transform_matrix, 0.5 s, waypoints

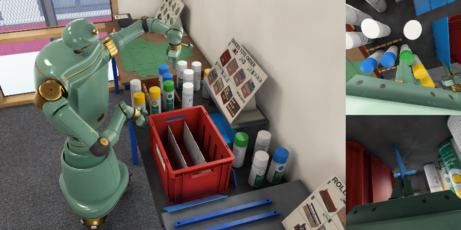R 421 116 106, 61 51 -61, -64 77 0, 6. L 423 400 302, 0 0 -100, 14 -99 0, 0. Base. Camera 1014 -1071 1264, -29 71 -64, 92 38 1
right matrix: -0.466 -0.642 0.608 0.421 -0.393 0.766 0.509 0.116 -0.793 -0.002 -0.609 0.106; gripper: 0.006
left matrix: 0.991 0.135 0.002 0.423 0.135 -0.991 -0.002 0.400 0.001 0.002 -1.000 0.302; gripper: 0.000
base: 0.000 0.000 0.000

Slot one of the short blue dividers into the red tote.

right matrix: -0.638 -0.642 0.426 0.429 -0.540 0.767 0.347 0.122 -0.550 -0.008 -0.835 0.125; gripper: 0.008
left matrix: 0.991 0.135 0.001 0.423 0.135 -0.991 -0.002 0.400 0.000 0.002 -1.000 0.302
